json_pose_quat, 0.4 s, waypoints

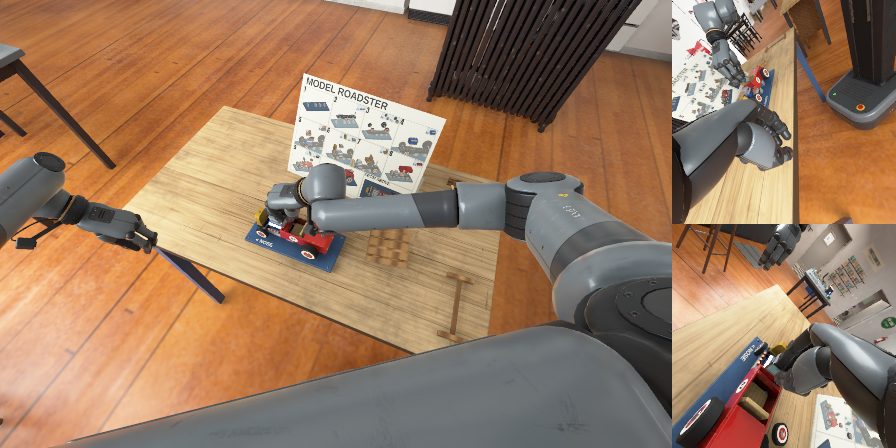R 552 22 113, 17 1 -99, 50 86 9, 0, tips 17 39 123, 24 55 124, 6 54 124, -14 42 56. L 548 387 104, -1 1 -100, 17 98 0, 11, tips 17 -41 123, 25 -68 125, 6 -68 125, -14 -43 56. Base. Head -13 58. Camera 117 -15 735, 52 -12 -85, -22 -98 0
{"right": {"position": [0.552, 0.022, 0.113], "rotation": [0.079, 0.262, 0.961, 0.028], "gripper": 0.000, "thumb": [0.017, 0.039, 0.123], "index": [0.024, 0.055, 0.124], "middle": [0.006, 0.054, 0.124], "ring": [-0.014, 0.042, 0.056]}, "left": {"position": [0.548, 0.387, 0.104], "rotation": [0.003, -0.087, -0.996, -0.003], "gripper": 0.011, "thumb": [0.017, -0.041, 0.123], "index": [0.025, -0.068, 0.125], "middle": [0.006, -0.068, 0.125], "ring": [-0.014, -0.043, 0.056]}, "base": [0.000, 0.000, 0.000], "head": [-0.219, 1.007]}

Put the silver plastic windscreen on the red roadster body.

{"right": {"position": [0.550, 0.023, 0.109], "rotation": [0.066, 0.264, 0.962, 0.033], "thumb": [0.018, 0.048, 0.120], "index": [0.024, 0.051, 0.123], "middle": [0.006, 0.050, 0.122], "ring": [-0.013, 0.042, 0.057]}, "left": {"index": [0.026, -0.067, 0.125], "ring": [-0.013, -0.042, 0.056]}, "head": [-0.216, 1.006]}
